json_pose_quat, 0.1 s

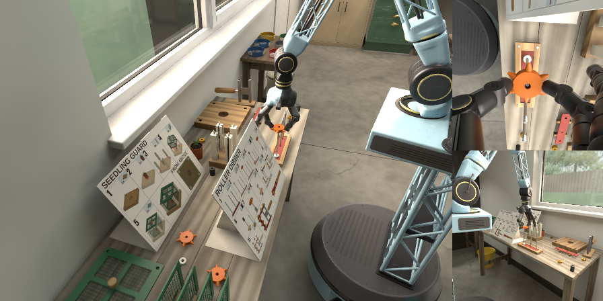R 518 142 189, 0 0 -100, 98 22 0, 42, tips 0 -34 176, 30 95 176, 0 32 178, -30 95 176. Camera 125 1133 877, 44 -66 -61, -84 -54 -3
{"arm": {"position": [0.518, 0.142, 0.189], "rotation": [0.001, 0.624, 0.781, 0.000], "gripper": 0.042, "thumb": [0.000, -0.034, 0.176], "index": [0.030, 0.095, 0.176], "middle": [0.000, 0.032, 0.178], "ring": [-0.030, 0.095, 0.176]}}

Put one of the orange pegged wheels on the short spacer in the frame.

{"arm": {"position": [0.519, 0.142, 0.186], "gripper": 0.028, "thumb": [0.000, -0.022, 0.173], "middle": [0.000, 0.014, 0.173]}}
